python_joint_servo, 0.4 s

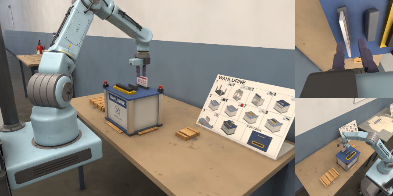R joints -43 38 -36 92 6 68 71, 571 180 1067, 0 0 -100, -100 1 0, 26. Torso joints 588. Camera -97 -738 1297, 58 76 -31, 80 -60 1
arm.servo_j([-0.745, 0.662, -0.628, 1.608, 0.113, 1.194, 1.231])
arm.gripper.move(0.026)
torso.move(0.588)

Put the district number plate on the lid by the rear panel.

arm.servo_j([-0.753, 0.601, -0.651, 1.524, 0.003, 1.357, 1.221])
arm.gripper.move(0.040)
